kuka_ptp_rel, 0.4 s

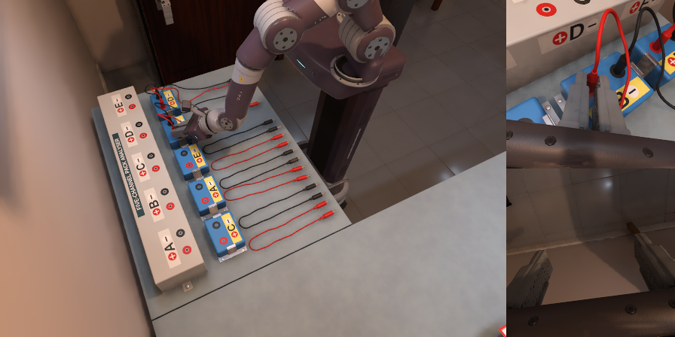R joints 43 52 -2 92 0 37 -43, 396 -504 126, 0 0 -100, 0 100 0, 94. L joints -9 31 73 59 -43 -43 -166, 533 10 65, 61 -56 -56, -67 -74 0, 11. Torso joints 791. Base. Camera 613 705 870, -24 -49 -84, -90 44 0

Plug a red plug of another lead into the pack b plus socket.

R: PTP_REL {A1 -0.09, A2 -0.33, A3 0.10, A4 0.35, A5 0.10, A6 -0.17, A7 -2.00}
L: PTP_REL {A1 0.06, A2 -0.07, A3 -0.03, A4 0.03, A5 -0.13, A6 0.04, A7 0.10}
L: GRIP(0.1)
